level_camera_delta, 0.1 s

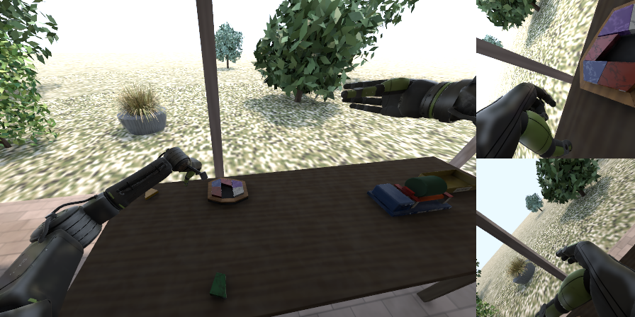R 259 86 397, -85 15 51, 52 8 85, 96, tips 15 -12 123, 21 106 124, 4 106 125, -13 107 122, -28 104 102. L -212 495 544, -31 94 13, -39 -1 -92, 43, tips 15 -7 125, 15 -87 125, 7 -43 74, -10 -41 66, -21 -40 59. Base. Camera 566, 0 58 82, 100 0 0

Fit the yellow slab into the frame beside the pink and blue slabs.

R500500500500500500500 L478500497501482501501t500500500i500500500m500500499r500500500l500500499 B500500500
